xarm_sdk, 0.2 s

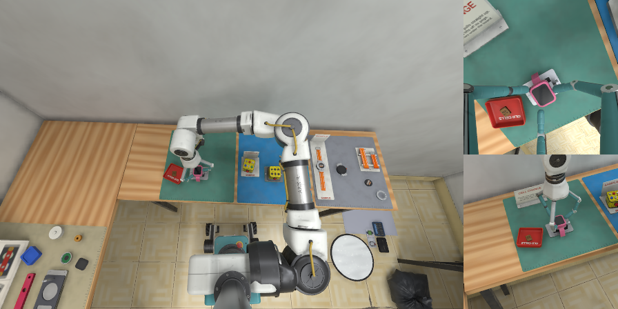R 435 157 38, 0 0 -100, -90 -44 0, 54, tips 0 -33 179, 29 16 180, -29 17 179. Camera 133 -4 916, 40 -1 -92, -3 -100 0
arm.set_servo_cartesian([435.0, 156.5, 38.0, -179.8, 0.1, -63.9])
arm.set_gripper_position(261)
arm.move_thumb(0.0, -32.9, 179.4)
arm.move_index(29.0, 16.2, 179.6)
arm.move_middle(-28.9, 17.1, 179.3)

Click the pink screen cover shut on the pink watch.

arm.set_servo_cartesian([435.0, 156.6, 49.2, -179.9, 0.1, -63.9])
arm.set_gripper_position(269)
arm.move_thumb(0.0, -34.7, 180.2)
arm.move_index(29.8, 16.5, 179.7)
arm.move_middle(-29.6, 16.9, 179.3)
